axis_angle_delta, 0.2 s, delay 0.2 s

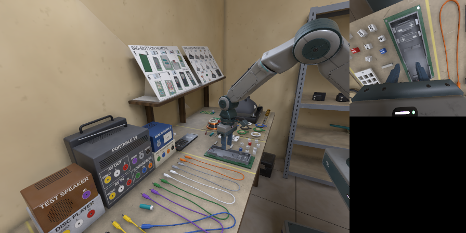R 571 -50 51, 2 0 -100, 39 92 1, 42. Base. Camera 465 689 479, 44 -84 -33, -90 -43 -9

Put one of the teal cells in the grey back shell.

position: 5.3 -8.2 0.0; rotation: 0.03 -0.10 -0.99 34.5; gripper: 1.8
base: 0.0 0.0 0.0
